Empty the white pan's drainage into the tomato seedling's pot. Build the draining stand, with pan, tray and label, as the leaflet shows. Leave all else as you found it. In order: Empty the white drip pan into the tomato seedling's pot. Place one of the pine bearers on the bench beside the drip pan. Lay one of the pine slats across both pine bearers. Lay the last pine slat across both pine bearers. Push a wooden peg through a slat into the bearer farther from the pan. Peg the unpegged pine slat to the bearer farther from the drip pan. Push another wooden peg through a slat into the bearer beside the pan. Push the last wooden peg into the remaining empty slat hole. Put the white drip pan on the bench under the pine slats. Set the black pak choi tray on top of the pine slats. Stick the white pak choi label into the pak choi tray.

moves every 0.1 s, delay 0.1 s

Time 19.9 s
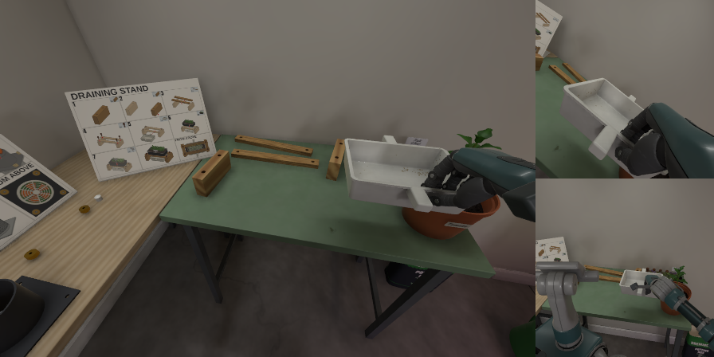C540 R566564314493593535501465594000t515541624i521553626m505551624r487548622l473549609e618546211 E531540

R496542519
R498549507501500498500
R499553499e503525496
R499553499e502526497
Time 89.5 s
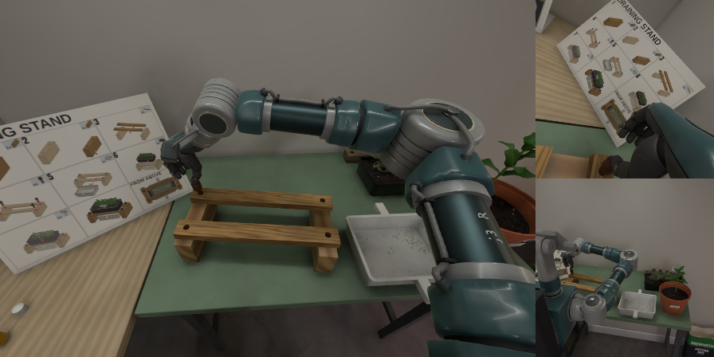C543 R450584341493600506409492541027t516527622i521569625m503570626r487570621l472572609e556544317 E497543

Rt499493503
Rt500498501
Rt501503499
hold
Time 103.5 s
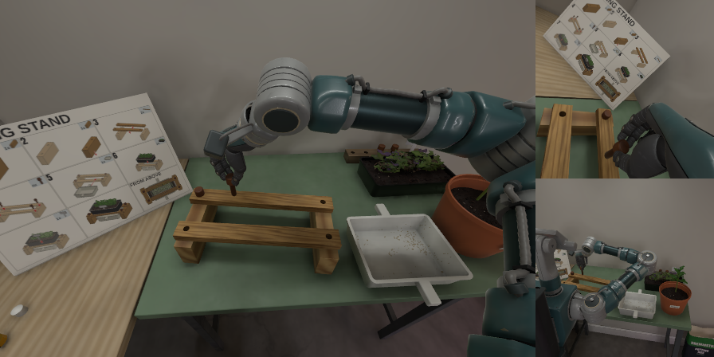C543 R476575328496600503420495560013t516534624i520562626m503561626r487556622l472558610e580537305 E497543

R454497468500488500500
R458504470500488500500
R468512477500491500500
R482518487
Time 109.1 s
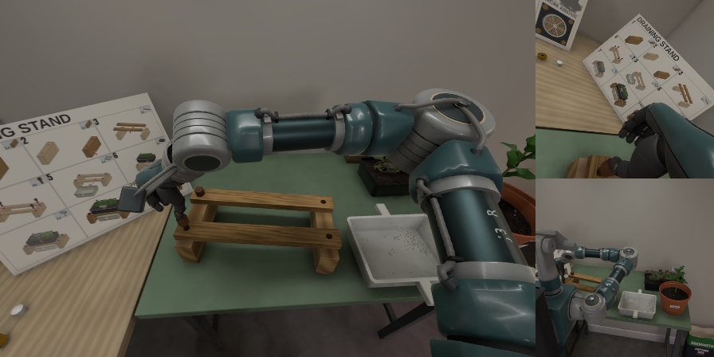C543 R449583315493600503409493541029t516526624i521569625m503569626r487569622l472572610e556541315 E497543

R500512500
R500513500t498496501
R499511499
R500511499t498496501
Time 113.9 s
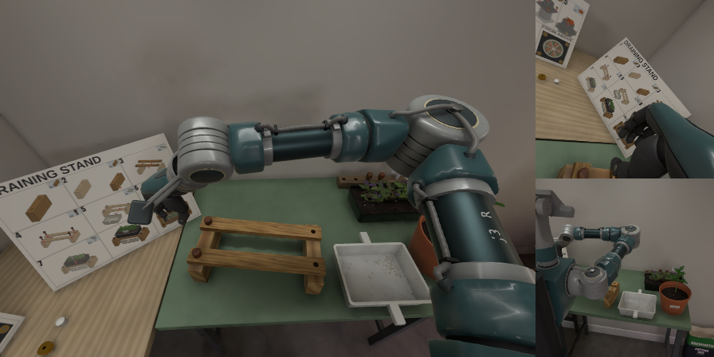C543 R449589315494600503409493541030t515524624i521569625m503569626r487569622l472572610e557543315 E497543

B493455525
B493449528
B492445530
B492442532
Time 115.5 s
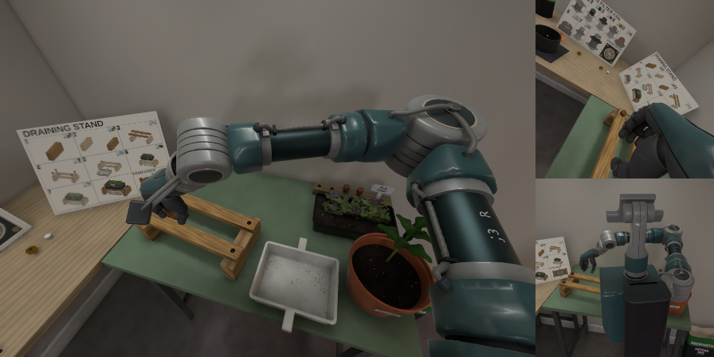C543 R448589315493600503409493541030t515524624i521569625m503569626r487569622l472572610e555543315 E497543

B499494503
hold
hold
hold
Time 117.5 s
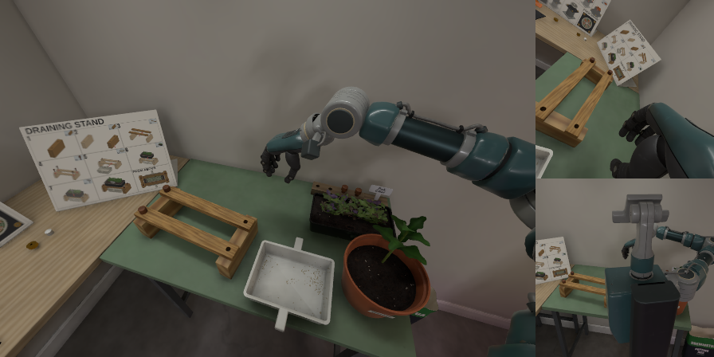C543 R507589348494600503414494550034t515522624i521571625m504571625r487571622l472573610e599552292 E497543

R549501527e511506488
R550500527500503499500e509503489
R550499527500503500500
R550499527500503499500
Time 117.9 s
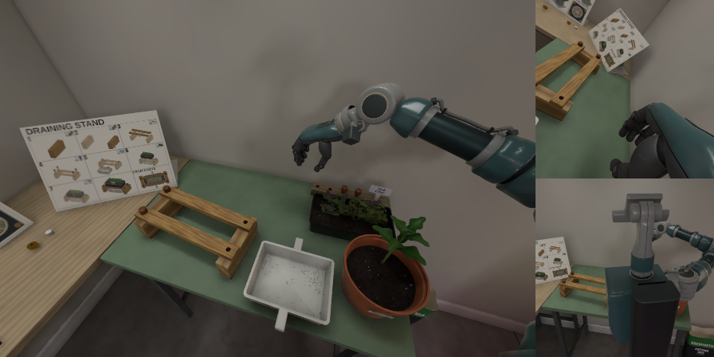C543 R528589360495600503416494553034t515522624i521571625m504571625r487571622l472573610e604554287 E497543

R549499527500502499500
R549500527500503499500
R549502526500503499500
R547507525500503499500e494502508
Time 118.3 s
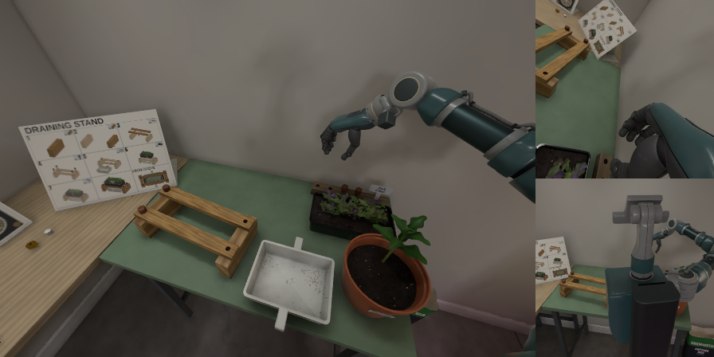C543 R548588372495600503418494556034t515522624i521571625m504571625r487571622l472573610e605555286 E497543

R542515522e493504509
R527530514e495510506
R512544506e498516501
R502551500
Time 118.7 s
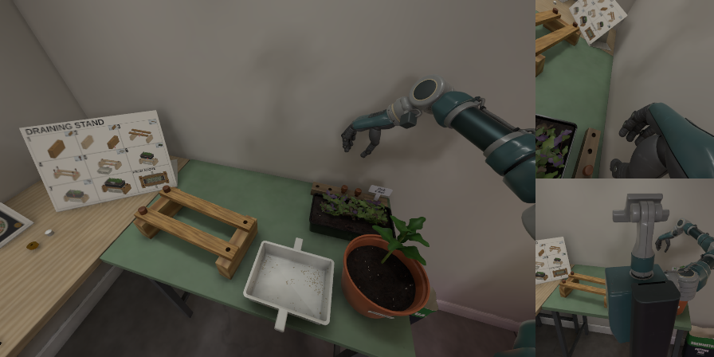C543 R565596381495600503419495559034t515522624i521571625m504571625r487571622l472573610e603558289 E497543

R500551498
R499551498
R498549499
R498540499
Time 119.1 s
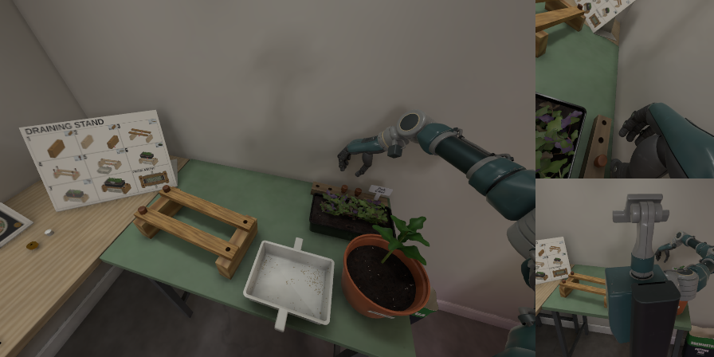C543 R566616382496600503419495559034t515522624i521571625m504571625r487571622l472573610e603566288 E497543

R499529498
R499514498
hold
hold
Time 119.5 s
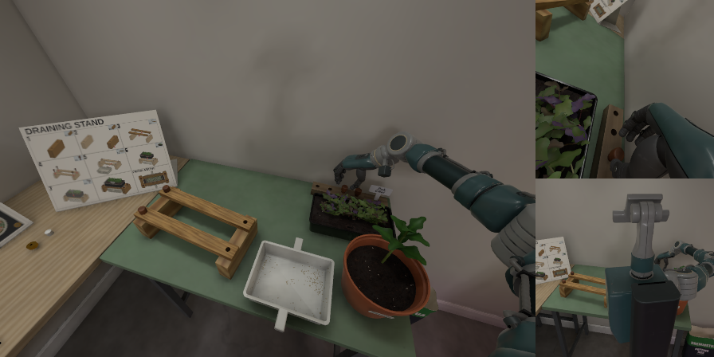C543 R566630382496600503419495559034t515522624i521571625m504571625r487571622l472573610e601572289 E497543

hold
hold
hold
R498499498
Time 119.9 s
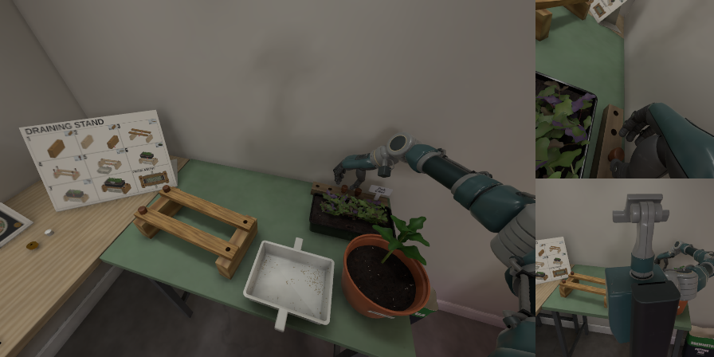C543 R566630382496600503419495559034t515522624i521571625m504571625r487571622l472573610e601572289 E497543

hold
hold
R499499499
hold
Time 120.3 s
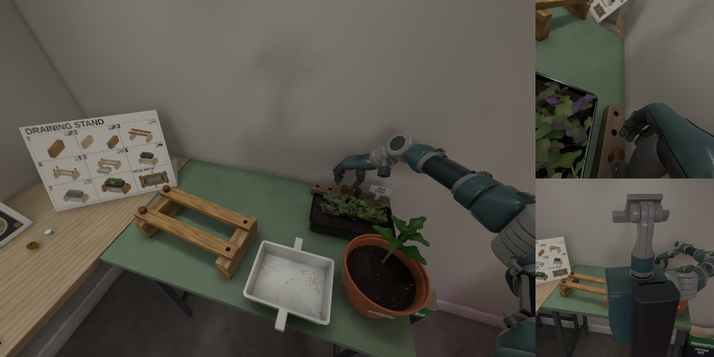C543 R566629382496600503419495559034t515522624i521571625m504571625r487571622l472573610e601572289 E497543

hold
R501501502500501500500
R502504504
R502508504
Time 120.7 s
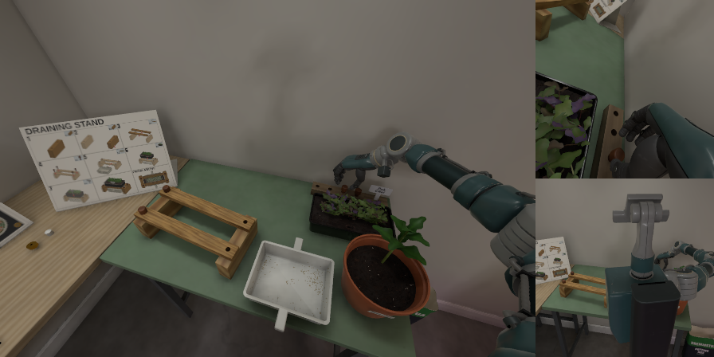C543 R566630382496600503420495559034t515522624i521571625m504571625r487571622l472573610e601572289 E497543

R501511502e494503506
R501512500
R500510500
hold
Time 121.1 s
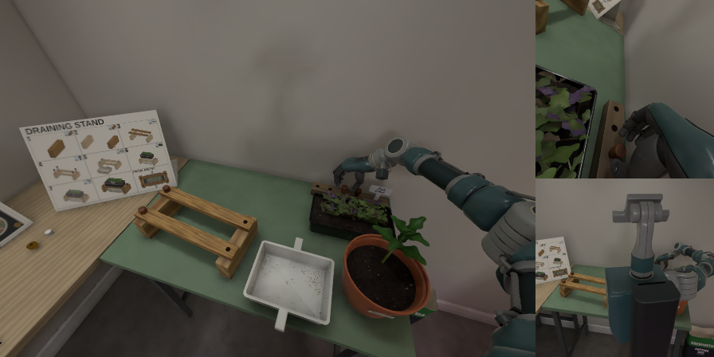C543 R567634384495600503420495559034t515522624i521571625m504571625r487571622l473573610e599573291 E497543

R499502499l499501499
hold
hold
R499499500t500502500i500497500m500498500r500497500l499497500
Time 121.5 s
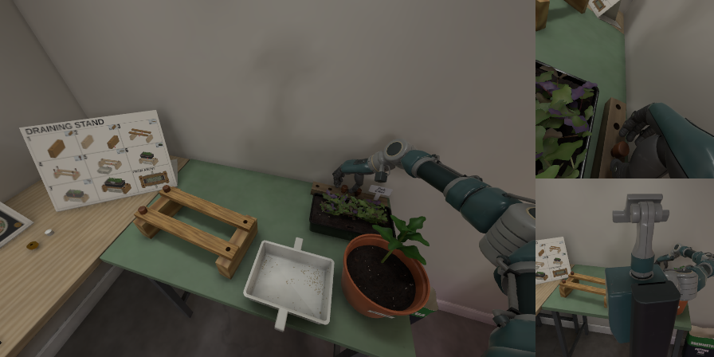C543 R567636384496600504420494559034t515522624i521571625m504571625r487571622l473573609e599574291 E497543

Rt500507500i500492500m500493500r500491500l499491500
Rt500511500i500488500m500489500r500488500l499488501
Rt500510500i500495500m500489500r500495500l499495500
Rt500503500i500494499m500496500r501496500l499495500
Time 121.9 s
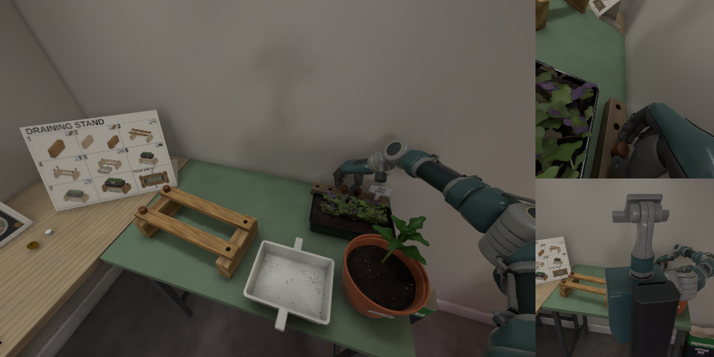C543 R567636384496600504420494559021t515529624i521564626m504565625r487563622l473565609e599574291 E497543

Ri500497499m500500499r500496500l499495500
Rt501511497i500492498m500498499r500495500
Rt502521493i500490497m500496498l499498500
Rt502523491i499488496m500494498l499500500
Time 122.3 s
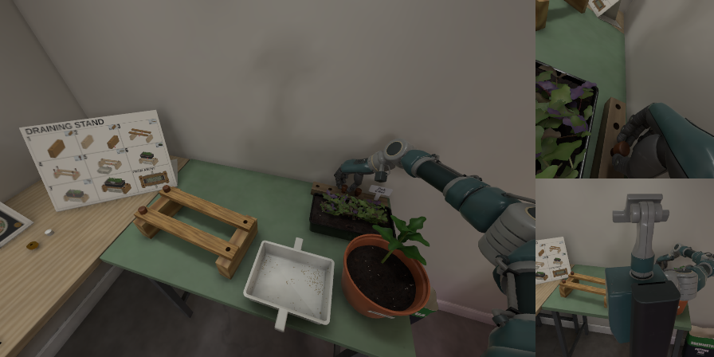C543 R567636384496600503420495559016t515530624i521560625m504562625r487558622l473559609e599574291 E497543

Rt502522491i499486495m500492497r500498500
Rt501514496i499489497m500493498l500499500
Rt501513496
Rm501492497
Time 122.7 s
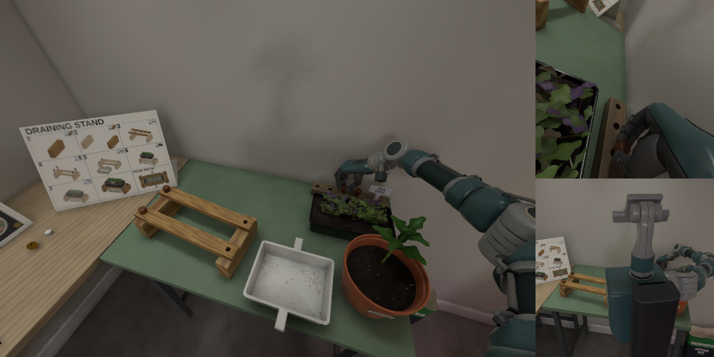C543 R567636384496600503420495559013t516534623i522560626m504562625r487555622l473559609e599574291 E497543

R499497499m501494497l500499500
R499489499
R499479499
R499466499
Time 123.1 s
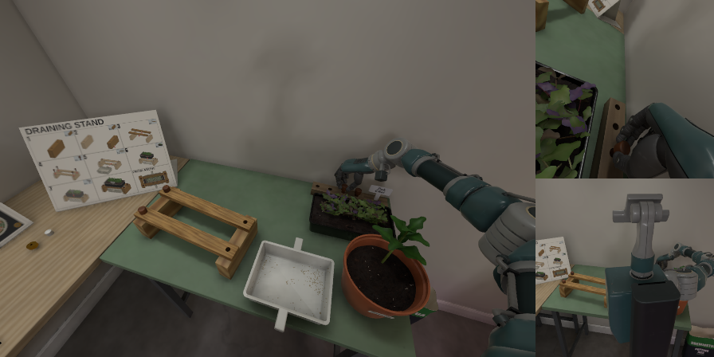C543 R567634384496600503420495559013t515533624i521559626m504562625r487555622l473557609e599573291 E497543

R499457499
R499452499
R497453498e502480502
R488456494500499500500
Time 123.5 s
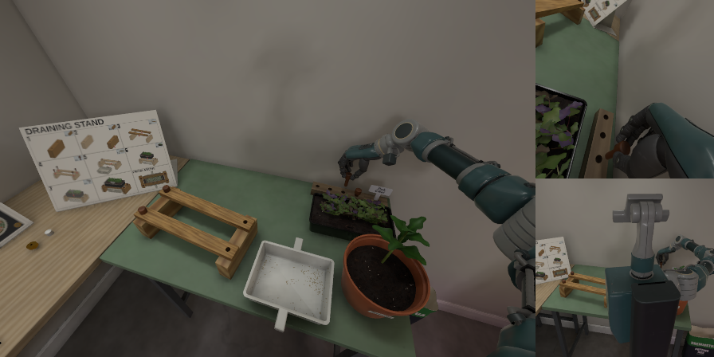C543 R567619384496600503420495559013t515533624i521559626m504562625r487555622l473557609e601567290 E497543

R477462489500498500500
R464476482500497500500
R454490476500496500500
R448498474500495500500e502498498
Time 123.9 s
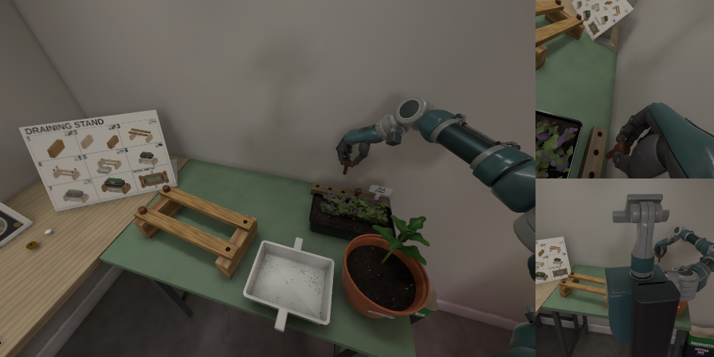C543 R559604380496600503418495557013t515533624i521559626m504562625r487555622l473557609e603561288 E497543

R448499473500495500500e501497499
R448499474500495500500e498498502
R448499473500495500500e496498505
R447499473500494501500e493499508
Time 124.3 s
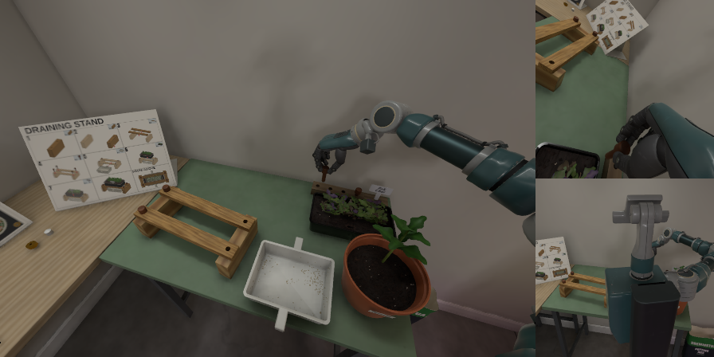C543 R539603369496600503415495552013t515533624i521559626m504562625r487555622l473557609e604559288 E497543

R447500473500494501500e491498511
R448499474500495501500
R448499474500495500500
R448499473500495500500
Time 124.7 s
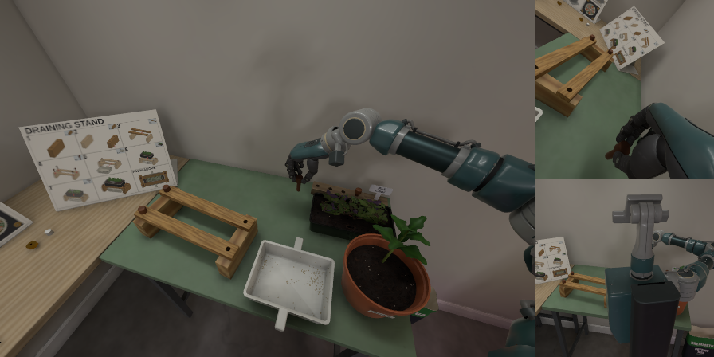C543 R518603359495600503411495545013t515533624i521559626m504562625r487555622l473557609e600558292 E497543

R448499473500495500500
R448499473500495501500e478497519
R449500474500495501500e475495520
R452506475500495500500
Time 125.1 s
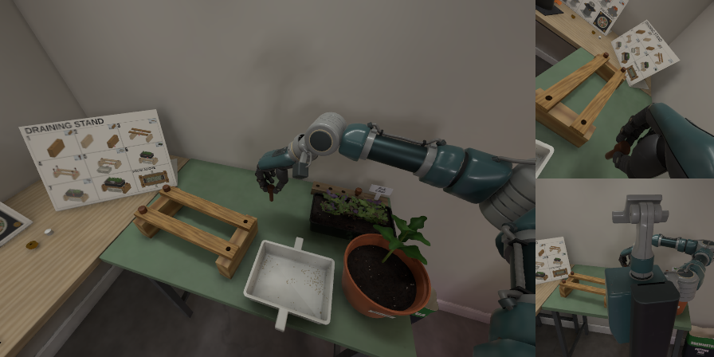C543 R497603348495600502408495539013t515533624i521559626m504562625r487555622l473557609e593557299 E497543

R459513478500496500500
R473519486
R488520493500499501500
R497514497
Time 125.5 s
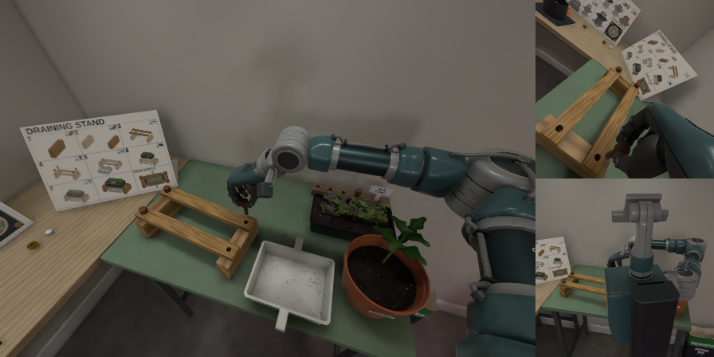C543 R481608340495600502406495534013t515533624i521559626m504562625r487555622l473557609e584559306 E497543

hold
hold
hold
R500501498
